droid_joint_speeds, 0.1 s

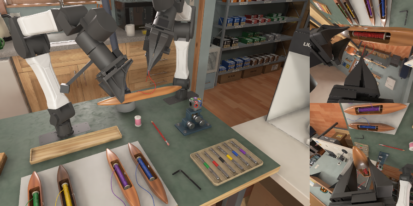R joints 30 -14 94 63 80 -64, 344 -149 257, 44 44 -78, -87 0 -49, 34. L joints 49 10 62 53 90 21, 350 -53 324, 54 -61 -58, 57 77 -29, 0. Camera 840 -315 546, -75 43 -51, 50 86 -1

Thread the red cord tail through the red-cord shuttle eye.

[0.00, 0.00, 0.00, 0.00, 0.00, 0.00, 0.61, 0.00, 0.00, 0.00, 0.00, 0.00, 0.00, 1.00]
